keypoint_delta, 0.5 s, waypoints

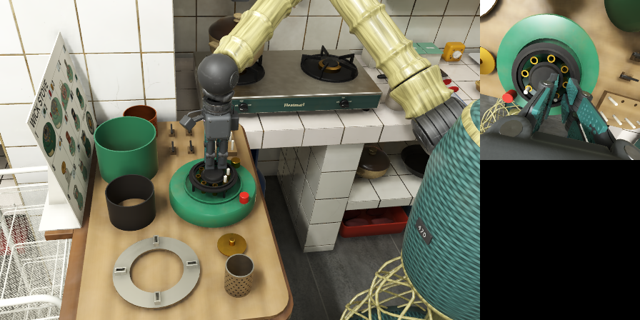R -19 687 843, 0 100 0, -16 0 99, 17. Camera 800, 4 63 78, 100 -6 0

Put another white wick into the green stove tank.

R499487500501501505502501496
